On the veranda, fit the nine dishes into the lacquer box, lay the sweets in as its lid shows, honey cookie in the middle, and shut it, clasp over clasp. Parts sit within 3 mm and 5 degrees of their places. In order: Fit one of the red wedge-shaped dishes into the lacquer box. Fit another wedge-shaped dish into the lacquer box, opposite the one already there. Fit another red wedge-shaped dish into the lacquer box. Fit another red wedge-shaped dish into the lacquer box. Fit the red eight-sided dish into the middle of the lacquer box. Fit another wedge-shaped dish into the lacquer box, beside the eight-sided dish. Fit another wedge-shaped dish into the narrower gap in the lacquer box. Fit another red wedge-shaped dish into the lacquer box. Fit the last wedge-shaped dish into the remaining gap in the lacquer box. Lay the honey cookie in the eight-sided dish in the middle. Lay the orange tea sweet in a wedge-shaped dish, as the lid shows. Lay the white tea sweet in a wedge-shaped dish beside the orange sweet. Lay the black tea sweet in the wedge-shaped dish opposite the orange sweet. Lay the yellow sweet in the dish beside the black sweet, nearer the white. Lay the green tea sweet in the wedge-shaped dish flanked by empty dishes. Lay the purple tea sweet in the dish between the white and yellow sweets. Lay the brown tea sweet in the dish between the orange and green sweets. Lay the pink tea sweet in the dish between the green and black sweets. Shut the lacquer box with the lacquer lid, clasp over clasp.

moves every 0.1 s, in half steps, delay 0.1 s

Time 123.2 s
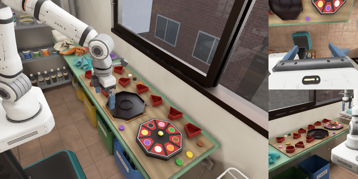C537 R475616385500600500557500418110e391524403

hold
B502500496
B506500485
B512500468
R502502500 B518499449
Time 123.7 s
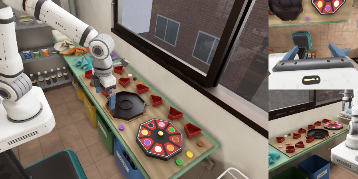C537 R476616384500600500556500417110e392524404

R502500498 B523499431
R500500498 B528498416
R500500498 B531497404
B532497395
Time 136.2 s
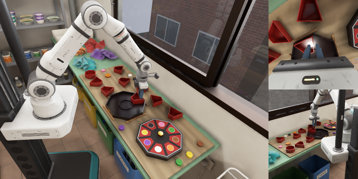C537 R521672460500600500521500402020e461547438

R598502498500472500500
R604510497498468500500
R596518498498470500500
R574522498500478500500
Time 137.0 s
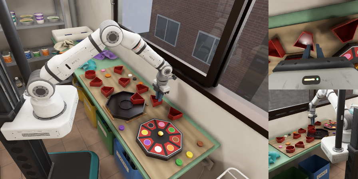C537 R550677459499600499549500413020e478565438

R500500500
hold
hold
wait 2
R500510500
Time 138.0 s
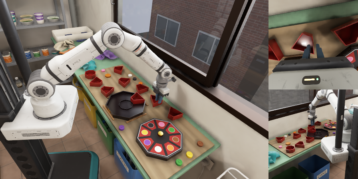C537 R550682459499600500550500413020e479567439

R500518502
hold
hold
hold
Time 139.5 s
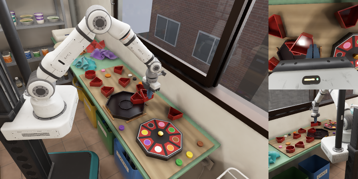C537 R530668453501600500561500421002e464548434

R387500461500478502500
R387500461500478500500
R389500461500478500500
R396506464500480502500
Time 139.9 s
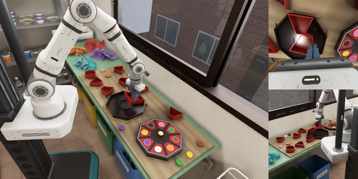C537 R507668446500600500573500431002e451537430

R404512468500482502500
R429516477498486502500
R454516485498490500500
R477512492
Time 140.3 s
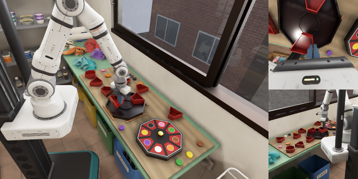C537 R487670440500600500581500441002e442532427

hold
hold
hold
hold
R500500500
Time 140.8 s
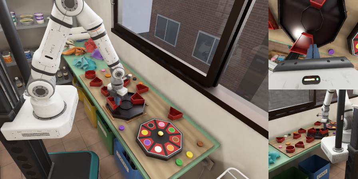C537 R484672439500600499582500443002e441532427

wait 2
R500502500
R500506498
R498510498
R498512500
R500512500
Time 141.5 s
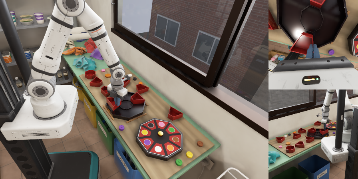C537 R484673439500600499582500443002e442532427

R502512500
R500512500
R500512500
R500512500
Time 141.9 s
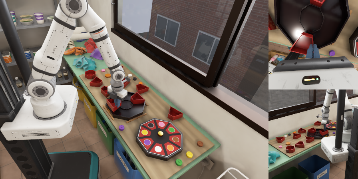C537 R484675439500600499582500443002e445534428

R500512500
R500512500
R500510502
R500510500
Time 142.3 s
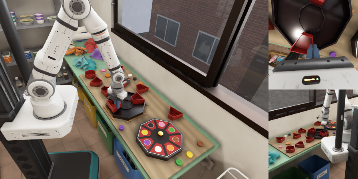C537 R484678439500600499582500443002e447535428

R500512500
R498512498
R500512500
R500510500
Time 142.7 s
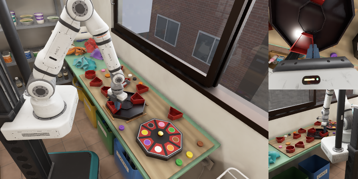C537 R484681439500600499582500443002e450537429

R500510500
R500508500
hold
hold
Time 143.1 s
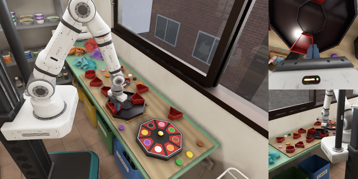C537 R484683439500600500582500443002e451538430

R500500500500500500511
hold
hold
hold
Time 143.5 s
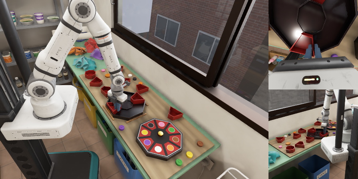C537 R485683439500600500582500443013e452538430

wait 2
R500486500
R498468500
R496452502
R491448511500498500507
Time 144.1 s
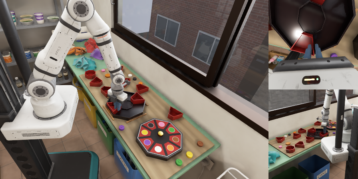C537 R484680439500600500582500443013e449536429

R477462534
R460480558500496500500
R444494582500492502500
R434498597500490502500
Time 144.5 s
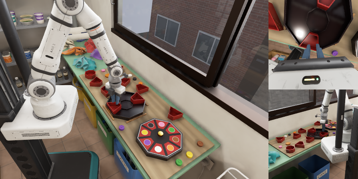C537 R480672445500600499583500444020e440531430

R428500604500490500500
R426500606502492500500
R426500606502492500500
R426500606502490502500
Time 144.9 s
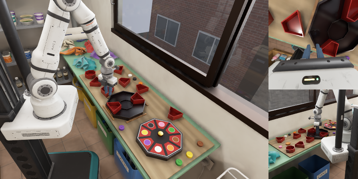C537 R466672466500600499587499450020e432531441

R426502606500490502500
R426502606500490502500
R426500606502492502500
R428502606502492502500
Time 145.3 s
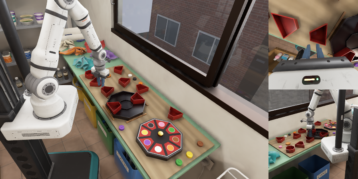C537 R452672487500600499590499456020e425532452

R430510600502492500500
R437516593502492500500
R451520571500494502500
R467522550500496502500
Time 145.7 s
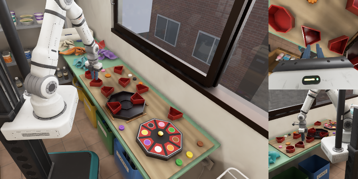C537 R438673508501600499592499461020e419536463

R483516526
R493508511502498500500
hold
R502502500
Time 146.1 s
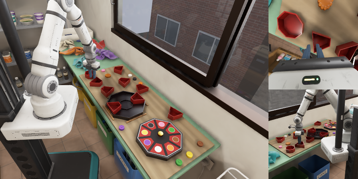C537 R434677515500600499593500463020e417539469

hold
hold
hold
R500510500
R502520502500502500500
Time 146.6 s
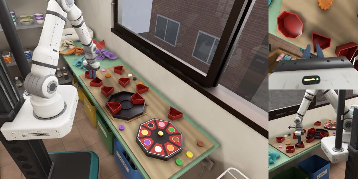C537 R434677515500600500593500463020e417540469

R502530502500504502500
R502532502500502502480
R500526500
R500516502
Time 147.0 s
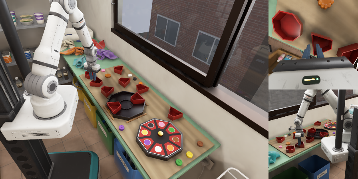C537 R434682515499600499592501462019e419543473

hold
R500502500
hold
hold
hold
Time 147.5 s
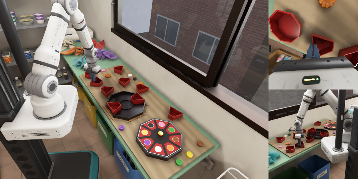C537 R434684515499600499592500462002e420544474

hold
R502486496
R507468489
R523442468500498500500
R540428444500494500500
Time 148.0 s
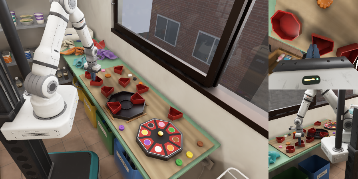C537 R435680514499600500593501462002e419542472

R556434418500492500500
R567452405500492498500
R570474398498490498500
R572490398498490500500
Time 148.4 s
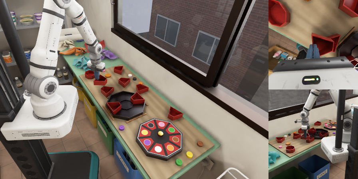C537 R447668497499600500594501467002e421533455

R572500396498490500500
R572502396498490498500
R568506401498490498500
R561512409498490498500
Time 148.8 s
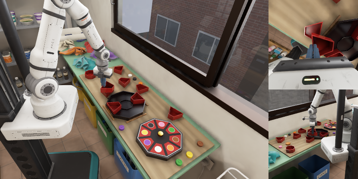C537 R460668475499600500597501474002e426530444

R549516431
R534518454498496500500
R518514476
R507508491500498498500
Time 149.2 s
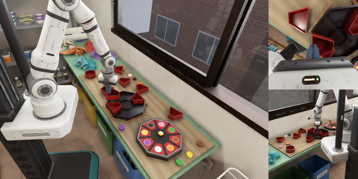C537 R469671463498600499598501478002e433530438

hold
hold
hold
hold
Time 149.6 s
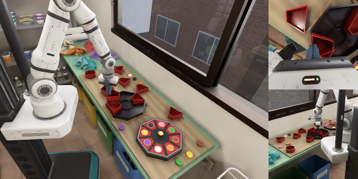C537 R469671462500600499598500479002e434531438

hold
hold
R500504500
R498510500
R498512500
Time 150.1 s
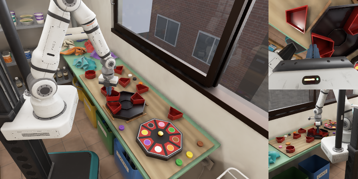C537 R469672462500600499598500479002e434531439

R500512500
R500512500
R502512500
R500512500
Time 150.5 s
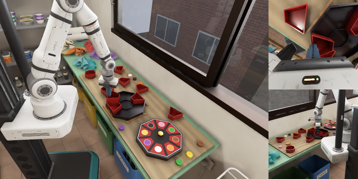C537 R469675462499600499598500479002e436532440

R500512500
R500512500
R502510500
R502510500
